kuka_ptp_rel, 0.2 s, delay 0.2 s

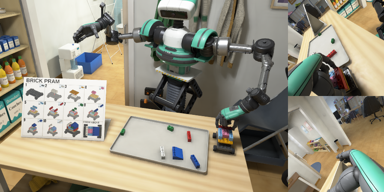R joints 64 62 -33 121 -135 66 -60, 569 -209 436, 65 68 -34, 71 -70 -3, 96, tips 15 -12 123, 21 106 124, 4 106 125, -13 107 122, -28 104 102. L joints 65 107 -83 93 138 -64 -91, 310 514 85, -1 -2 -100, -50 87 -1, 39, tips 15 -9 124, 16 -81 125, 7 -45 63, -10 -43 56, -22 -42 51. Torso joints 296. Camera 1230 801 732, -65 -58 -48, -67 74 2

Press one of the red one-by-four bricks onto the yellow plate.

L: PTP_REL {A1 -0.11, A2 -0.17, A3 -0.13, A4 0.08, A5 -0.21, A6 0.27, A7 -0.21}
L: GRIP(24.1)
L: SET_thumb({thumb_x -0.2, thumb_y -3.0, thumb_z -1.5})
L: SET_index({index_x -0.1, index_y 2.5, index_z -1.4})
